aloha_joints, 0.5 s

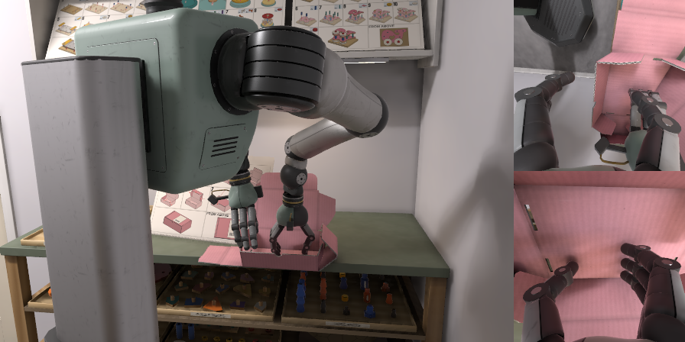R joints 77 1 -108 71 -62 -8 36, 525 60 22, 7 9 -99, -56 83 3, 61, tips 0 -40 145, 23 38 147, 0 39 147, -23 39 147. L joints 85 37 -109 126 -63 -18 24, 381 93 103, 6 -18 -98, 87 49 -4, 112, tips 0 57 145, 23 -43 147, 0 -73 147, -23 -80 143. Torso joints 859. Base. Camera -431 -592 508, 76 62 -21, 63 -78 -2
[1.482, 0.642, -1.898, 2.191, -1.105, -0.322, 0.411, 0.89, 0.000, 0.057, 0.145, 0.023, -0.043, 0.147, 0.000, -0.073, 0.147, -0.023, -0.080, 0.143, 1.347, 0.013, -1.891, 1.233, -1.088, -0.147, 0.631, 0.49, 0.000, -0.040, 0.145, 0.023, 0.038, 0.147, 0.000, 0.039, 0.147, -0.023, 0.039, 0.147, 0.859, 0.000, 0.000, 0.000]

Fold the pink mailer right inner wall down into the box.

[1.492, 0.585, -1.892, 2.154, -1.148, -0.276, 0.441, 0.84, 0.000, 0.050, 0.145, 0.023, -0.029, 0.147, 0.000, -0.072, 0.147, -0.023, -0.080, 0.144, 1.331, 0.011, -1.907, 1.228, -1.066, -0.176, 0.632, 0.51, 0.000, -0.042, 0.145, 0.023, 0.043, 0.149, 0.000, 0.039, 0.147, -0.023, 0.039, 0.147, 0.858, 0.000, 0.000, 0.000]
